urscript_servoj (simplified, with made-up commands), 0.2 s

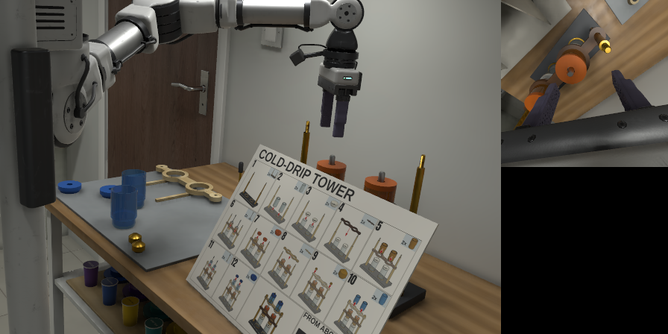R joints -24 110 89 82 70 94 -16, 774 -190 299, 0 -1 -100, 68 73 0, 75. Torso joints 682. Base. Camera -218 -710 548, 77 56 -30, 60 -79 8
servoj([-0.4133, 1.9184, 1.5466, 1.4353, 1.2270, 1.6333, -0.2844])
rq_move(81)
set_torso([0.682])
set_base([0.000, 0.000, 0.0000])

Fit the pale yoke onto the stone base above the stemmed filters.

servoj([-0.4434, 1.9122, 1.5793, 1.3525, 1.2341, 1.6294, -0.3655])
rq_move(139)
